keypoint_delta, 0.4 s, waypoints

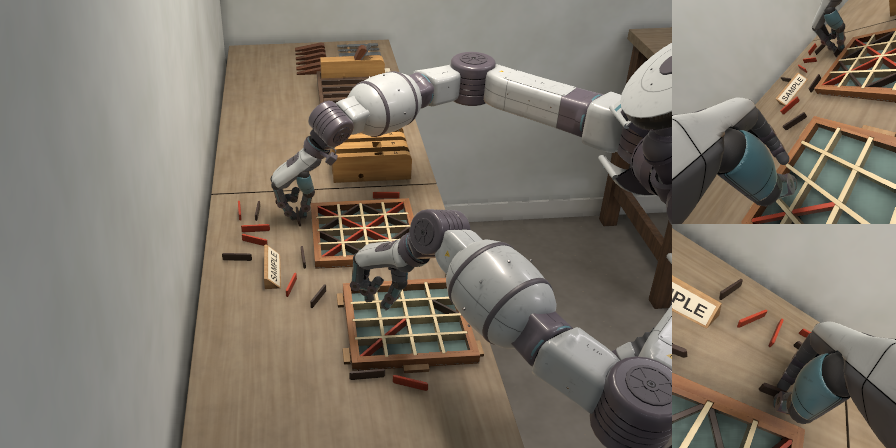R -113 1087 1686, 12 99 1, -99 12 3, 0, tips 22 46 153, 25 69 154, 8 55 91. L 67 1025 1268, -6 100 3, 88 7 -46, 7, tips 22 -38 153, 24 -76 155, 9 -55 91. Base. Camera 1109, -1 55 83, 100 2 0

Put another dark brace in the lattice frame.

R501496500500501501500501501t500505499i501497499m500500494 L405500541497499503502500491t500498500i499500500m500500501 B500500500
